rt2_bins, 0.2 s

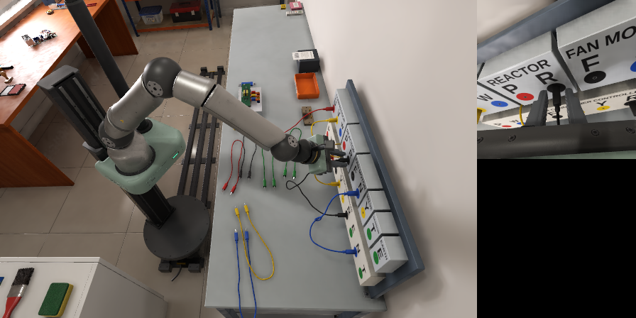R 761 272 1039, 61 58 -54, 47 -81 -34, 25. Base. Camera 809 -284 1710, -39 48 -79, 84 53 -10

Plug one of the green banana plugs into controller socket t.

0 120 120 135 128 128 128 197 128 128 128
